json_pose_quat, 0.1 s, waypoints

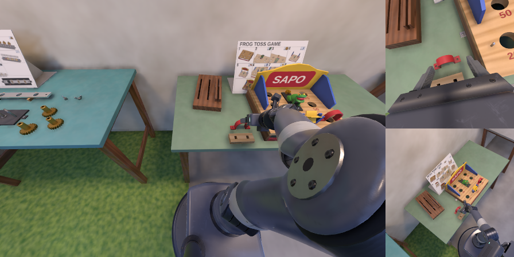R 407 -126 99, 62 -1 -78, -1 -100 0, 82. Base. Head 0 53. Camera 14 153 561, 60 0 -80, 0 -100 0
{"arm": {"position": [0.407, -0.126, 0.099], "rotation": [0.003, 0.944, -0.006, 0.330], "gripper": 0.082}, "base": [0.000, 0.000, 0.000], "head": [0.000, 0.926]}

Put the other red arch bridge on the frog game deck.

{"arm": {"position": [0.404, -0.111, 0.086], "rotation": [-0.005, 0.944, 0.019, 0.329]}, "head": [-0.010, 0.920]}
